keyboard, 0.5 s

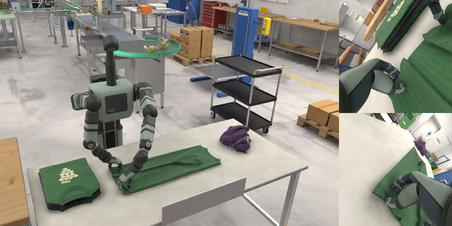R -299 1109 1506, 0 100 -1, 87 0 49, 25, tips 12 18 104, 18 55 106, 4 56 105, -10 55 102. L -220 1109 1353, 1 100 -1, 88 0 47, 24, tips 13 -20 105, 17 -57 105, 3 -57 105, -10 -55 102. Base. Camera 1925, 1 43 90, 100 -2 0

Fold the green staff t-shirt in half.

R> d4 f1 w2 x25 thumb 0 5 0 index 0 -9 0 middle 0 -7 0 ring 0 -7 0 L> d4 w4 x17 thumb 0 -7 0 index 0 7 0 middle 0 8 1 ring 0 8 0
